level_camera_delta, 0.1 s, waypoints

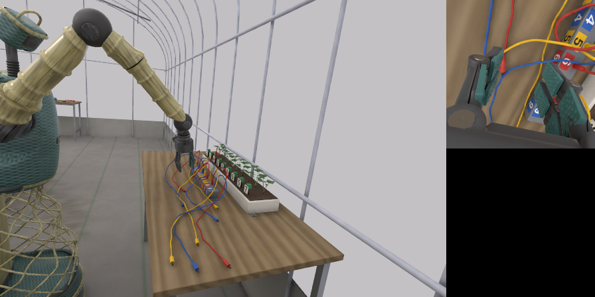R -156 368 1123, 7 98 20, 87 -16 46, 54. Base. Camera 498, 2 23 97, 100 -10 0

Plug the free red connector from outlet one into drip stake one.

R495541493481484505505 B500500500
